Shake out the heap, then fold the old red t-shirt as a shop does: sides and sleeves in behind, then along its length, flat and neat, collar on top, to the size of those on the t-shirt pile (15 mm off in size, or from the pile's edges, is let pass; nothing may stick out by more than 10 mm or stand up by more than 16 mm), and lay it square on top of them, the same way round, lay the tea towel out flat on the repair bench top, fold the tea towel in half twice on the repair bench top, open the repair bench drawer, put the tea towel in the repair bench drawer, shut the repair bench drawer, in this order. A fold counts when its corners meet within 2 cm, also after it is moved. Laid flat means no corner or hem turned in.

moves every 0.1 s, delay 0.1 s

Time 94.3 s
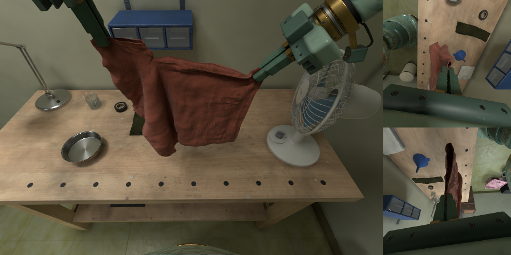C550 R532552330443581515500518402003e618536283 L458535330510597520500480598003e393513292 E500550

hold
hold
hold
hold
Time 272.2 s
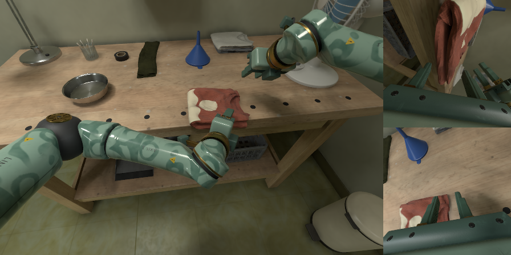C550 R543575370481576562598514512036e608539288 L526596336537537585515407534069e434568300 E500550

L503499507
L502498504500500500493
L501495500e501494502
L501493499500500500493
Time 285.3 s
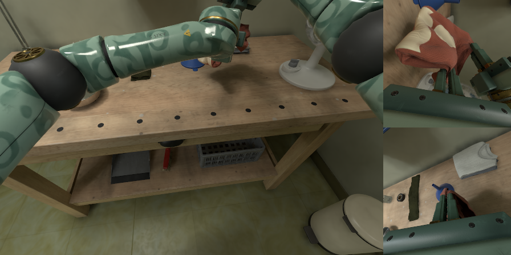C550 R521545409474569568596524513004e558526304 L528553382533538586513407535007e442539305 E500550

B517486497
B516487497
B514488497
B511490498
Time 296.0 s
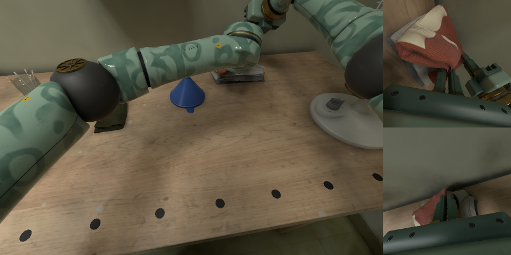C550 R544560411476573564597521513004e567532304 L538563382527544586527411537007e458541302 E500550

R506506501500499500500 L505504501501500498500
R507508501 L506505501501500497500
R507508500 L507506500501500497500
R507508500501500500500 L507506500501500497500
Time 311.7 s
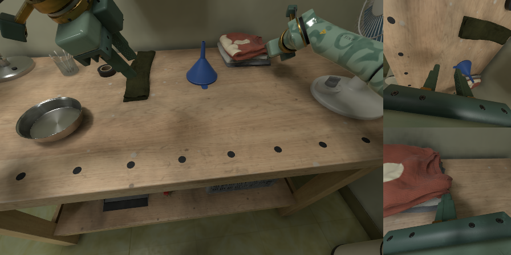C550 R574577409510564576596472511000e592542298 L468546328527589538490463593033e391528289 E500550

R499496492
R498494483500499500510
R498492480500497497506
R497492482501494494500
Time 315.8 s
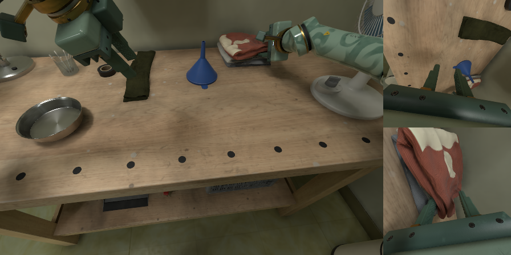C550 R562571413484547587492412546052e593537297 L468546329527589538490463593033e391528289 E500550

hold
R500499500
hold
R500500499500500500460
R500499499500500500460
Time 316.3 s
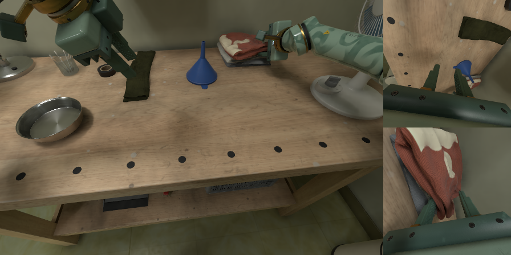C550 R562571414484547587492412546052e593537297 L468546329527589538490463593033e390528289 E500550

R500499499500500500460
R500499500500500500478
hold
hold
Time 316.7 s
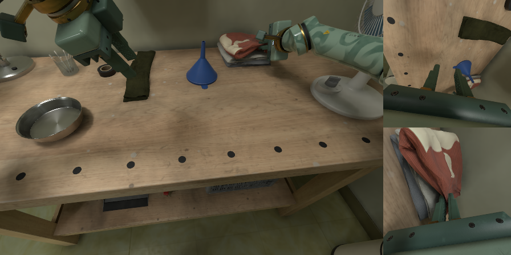C550 R562571414484547587492412546007e593537297 L468546329527589538490463593033e390528289 E500550

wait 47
R500498499
R499494499500502500500
R499490500500504500500
R498488500500505500500
R496487500500505500500
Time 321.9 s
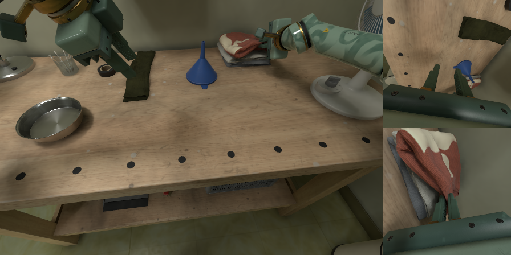C550 R562569414487547587493412547007e592536297 L468546329527589538490463593033e390528289 E500550

R495488500500506499500
R495489500500507499500
R495489500500507500500
R495490500500506500500
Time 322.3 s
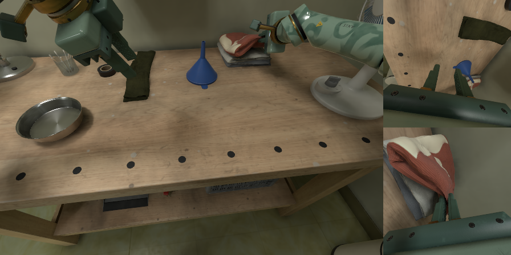C550 R560564414495547588497412547007e590532298 L468546329527589538490463593033e390528289 E500550

R497493500500504500500
hold
hold
hold
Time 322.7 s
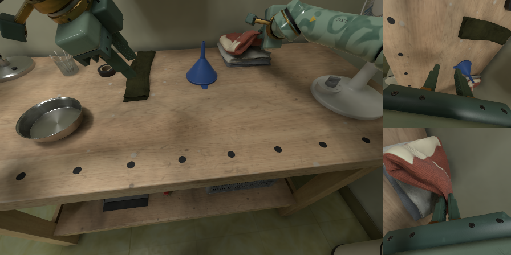C550 R559561414500547588500412547007e587531299 L468546329527589538490463593033e390528289 E500550

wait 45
R497499499
R493499500501501499500
R490499500501502497500
R489499499501502496500
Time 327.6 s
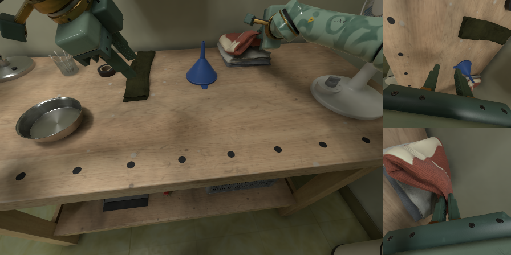C550 R557561414501547588499412547007e586531299 L468546329527589538490463593033e390528289 E500550

R491498499501502497500
R493499499501501496500
R497502498501501494500
R499505498501501491500
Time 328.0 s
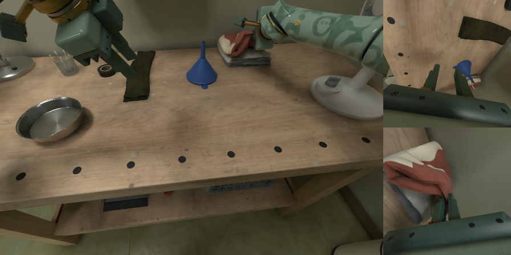C550 R553561414506545589495411546007e583530301 L468546329527589538490463593033e390528289 E500550

R500507498501501491500
R501508497501501491500
R504508496501501491500
R506508495501500492500
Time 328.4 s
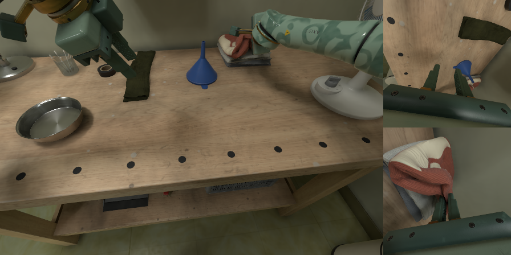C550 R553564414513543589484412544007e581530301 L468546329527589538490463593033e391528289 E500550

R508508495500500492500
R509508496500500493500
R507507496500499498500
R505508496500498502500
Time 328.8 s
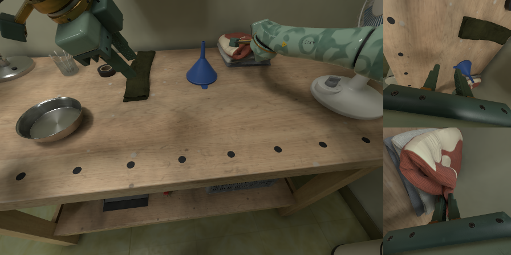C550 R557568412518540590474414544007e582531301 L468546329527589538490463593033e390528289 E500550

R504508497499498505500
R503507498498498506500
R501505498498497508500e508501497
R501504498499497510500e509502497
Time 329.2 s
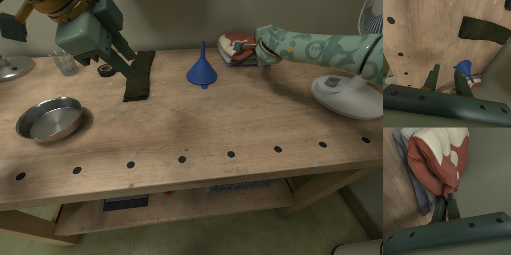C550 R558572411513542590479413544007e586533300 L468546329527589538490463593033e390528289 E500550

R501504498499497512500
R499504499498497511500
R499502499498498509500
R499501499499498506500
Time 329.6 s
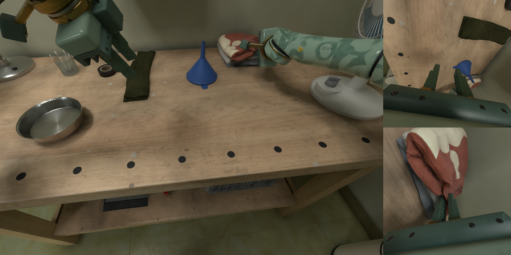C550 R559574411502545589491411545007e590534298 L468546329527589538490463593033e390528289 E500550

R500500499500499503500
hold
hold
hold
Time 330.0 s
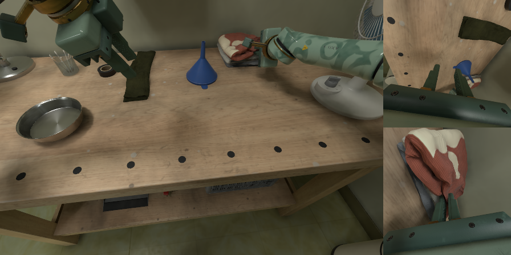C550 R558574411498546589495411546007e591535298 L468546329527589538490463593033e390528289 E500550

R501500499500499501500
R502500500499498502500
R503500500499498503500
R503500499499498503500
R502500499
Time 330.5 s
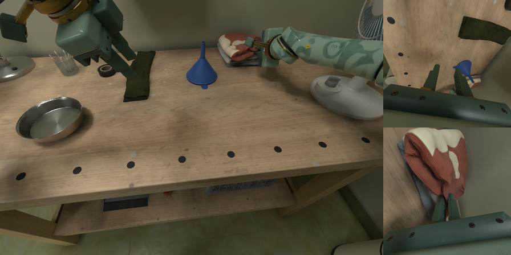C550 R559574411495547588496412547007e592535297 L468546329527589538490463593033e390528289 E500550

hold
hold
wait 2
R500496501500500500510
R500494502500500500525
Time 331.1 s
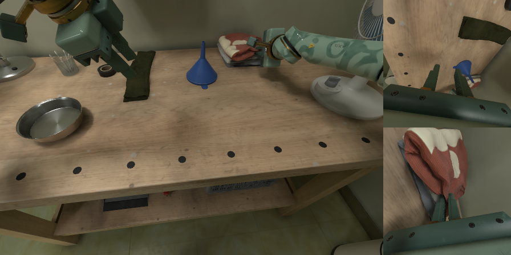C550 R560575411494547588497412547007e593535297 L468546329527589538490463593033e390528289 E500550

R500493503
R500493502
R500495501
hold
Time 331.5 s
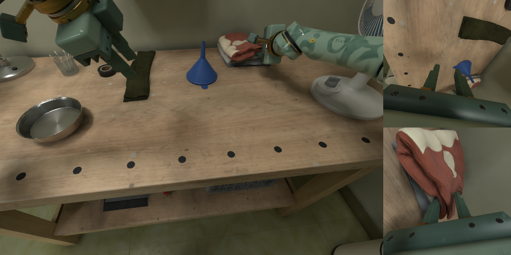C550 R560572412493547588497412547032e592534297 L468546329527589538490463593033e390528289 E500550

hold
hold
R500499498
R500500495
R500500492
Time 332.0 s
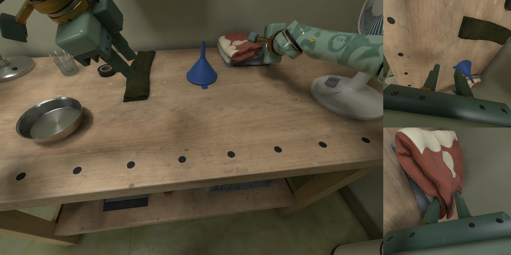C550 R560572412494547588497412547032e592534297 L468546329527589538490463593033e390528289 E500550

R501500489
R502500487
R500500486
R500499484
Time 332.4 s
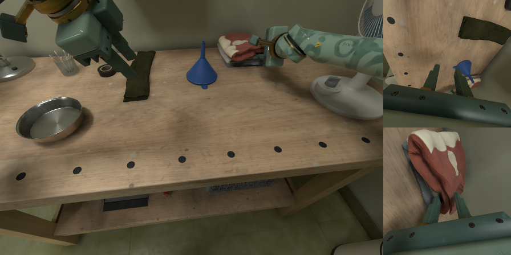C550 R560572407494547588497412547032e596534295 L468546329527589538490463593033e390528289 E500550

R499498483500500500497
R498498483501499500500
R496499484501497500489
R492501484501495501500
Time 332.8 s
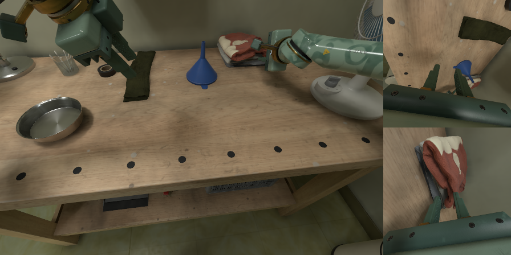C550 R560572400493546588496411546020e602533292 L468546329527589538490463593033e390528289 E500550

R488501484502493501491
R484503486502492500500
R482503489502492500500
R480503494502493500500e499502501
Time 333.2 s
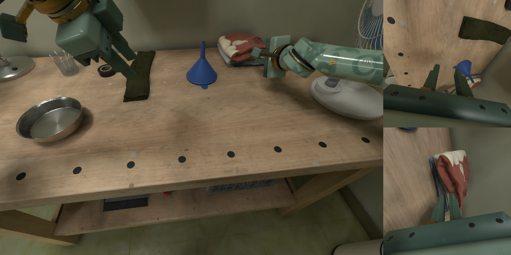C550 R554573394483544588492410543011e606535288 L468546329527589538490463593033e390528289 E500550

R479504496502494501489e495502504
R476504497501494501500e493505506
R476504497501494500500e493506505
R480504497501496500500e493506505
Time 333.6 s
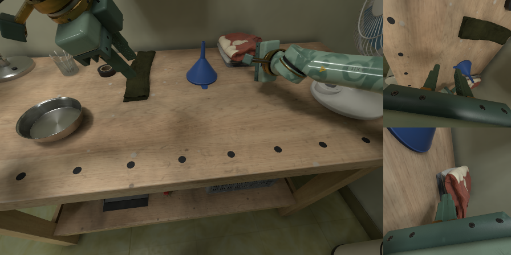C550 R544575392475542587489409540000e605536290 L468546329527589538490463593033e390528289 E500550

R485502498501497500500e495504503
R492502498e497503502
Re499500501
hold
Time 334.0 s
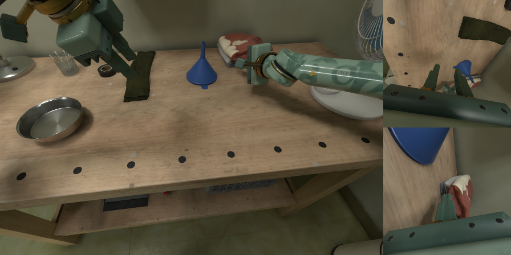C550 R539576392472541587487409539000e603538291 L468546329527589538490463593033e390528289 E500550

hold
R499499503 L500499499
R497499506
R496500509
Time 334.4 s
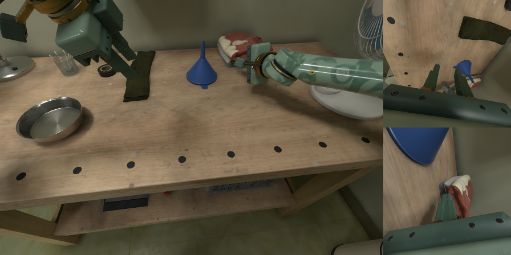C550 R539576393472541587487409539000e602538292 L468546329527589538490463593033e390528289 E500550

R495500510501500500500
R495499510
R496499509
R496499508
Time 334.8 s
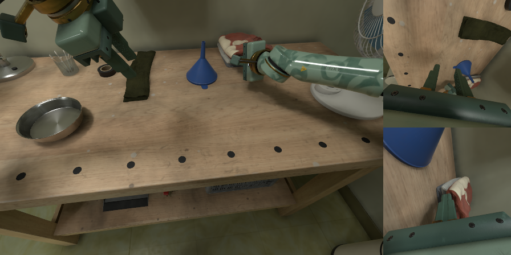C550 R537576397472540587487408538000e598539294 L468546329527589538490463593033e390528289 E500550

R496499507
R496498506
R497498506
R498498504
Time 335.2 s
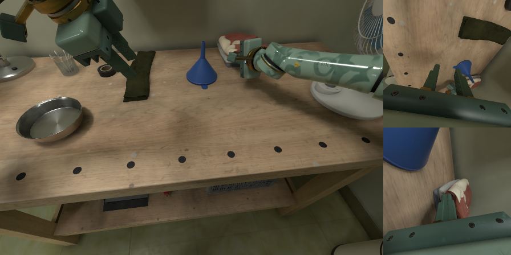C550 R535576400472540587487408538000e595539296 L468546329527589538490463593033e390528289 E500550

R498498502
hold
hold
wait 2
R502499494
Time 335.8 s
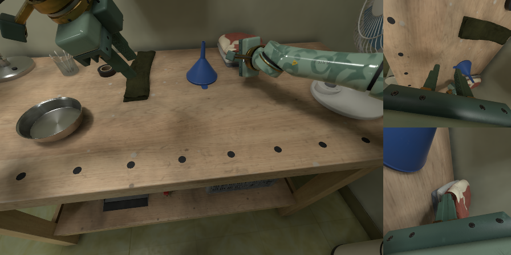C550 R534575401472540587487408538000e593538297 L468546329527589538490463593033e390528289 E500550

R504499489499500501500
R506497488498502503500
R507495490497505505510
R506492493496508508507
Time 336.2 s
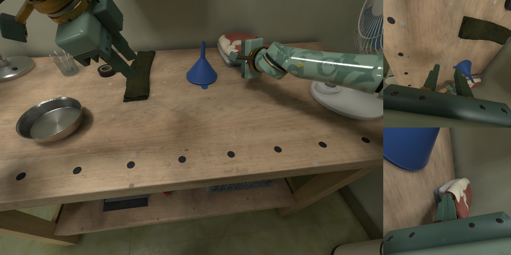C550 R536575398472541587490409540000e597538295 L468546329527589538490463593033e390528289 E500550

R505488496495510511500
R505485497494511512500e500489500
R505483498494512512505e499487500
R504482499494512512500e498490501
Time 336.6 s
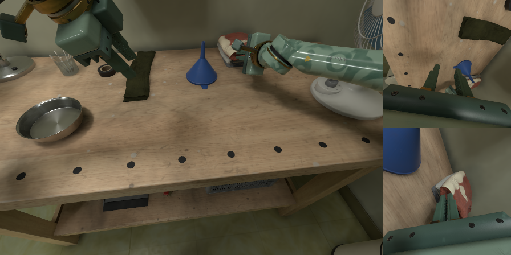C550 R538571396478544587509412547004e599536294 L468546329527589538490463593033e390528289 E500550

R504483499494511512505
R505485500494511511500
R506486501494512511505
R506487502494512512500
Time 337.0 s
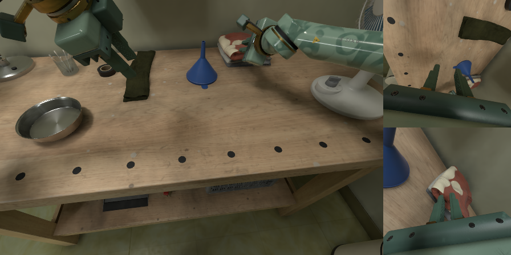C550 R540563395484549586533421551013e598532294 L468546328527589538490463593033e390528288 E500550

R506489503493511512506
R507489505493511512500
R507489506494512512505
R507489507494512512500
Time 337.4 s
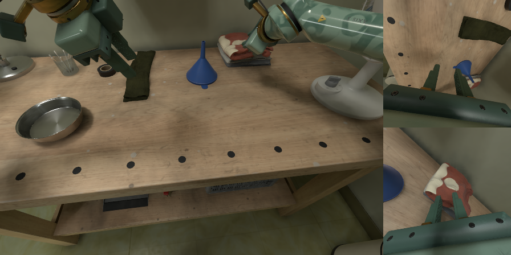C550 R543559397489555583555434551024e595529295 L468546328527589538490463593033e390528289 E500550

R507490507494511511505
R506491508494511511500
R506491508494512512505
R506492508494512512500
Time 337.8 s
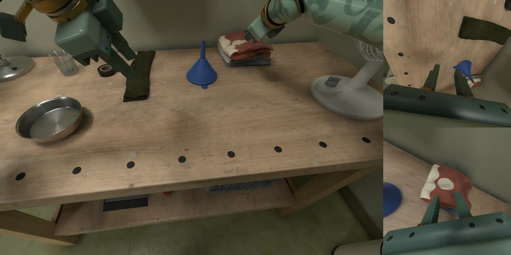C550 R546555400493562578574450546034e591528297 L468546328527589538490463593033e390528289 E500550

R506493507494512511506
R506493506494512511500
R506493506495511512506
R506494507495511512500
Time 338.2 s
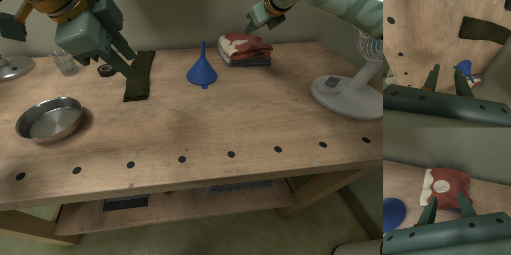C550 R548552404495568573589469535045e584526300 L468546328527589538490463593033e391528289 E500550

R506496506494512511506
R504496506494512511500
R504495506494511511503
R504496505495509509500
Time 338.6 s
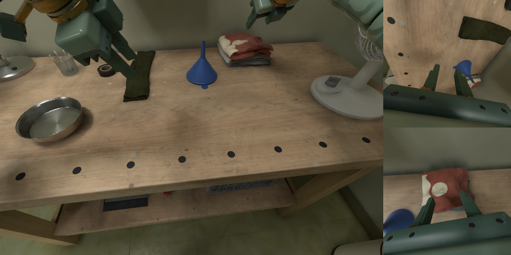C550 R551550407494574567597489521057e576525302 L468546328526589538490463593033e391528289 E500550

R503497503497507507500
hold
hold
hold
